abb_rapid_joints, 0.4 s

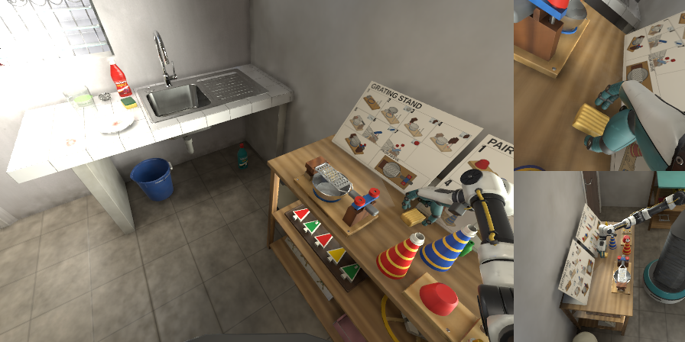R joints 33 44 58 64 -71 -45, 513 -536 37, -2 5 -100, 93 36 0, 56, tips 15 11 124, 24 82 125, 6 83 125, -10 40 66, -21 39 60. Torso joints 353. Base. Head -1 43. Camera 91 -7 657, 71 0 -70, -1 -100 0
MoveAbsJ [32.6,44.1,58.1,64.4,-70.9,-44.9], vmax, fine, tool0;
g_MoveTo 56.3;
Set_thumb [14.6,11.0,124.5];
Set_index [23.5,82.0,125.4];
Set_middle [6.3,82.6,125.3];
Set_ring [-9.6,40.3,66.3];
Set_little [-21.2,38.8,59.6];
Set_torso [352.5];
Set_base [0.0,0.0,0.0];
Set_head [-0.6,42.5];

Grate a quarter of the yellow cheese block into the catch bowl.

MoveAbsJ [32.7,43.5,56.9,64.1,-70.1,-46.0], vmax, fine, tool0;
g_MoveTo 43.8;
Set_thumb [14.6,15.9,124.5];
Set_index [23.5,74.5,125.4];
Set_middle [6.2,75.1,125.3];
Set_ring [-9.7,40.3,66.3];
Set_little [-21.0,38.7,59.6];
Set_base [0.0,-0.1,0.0];
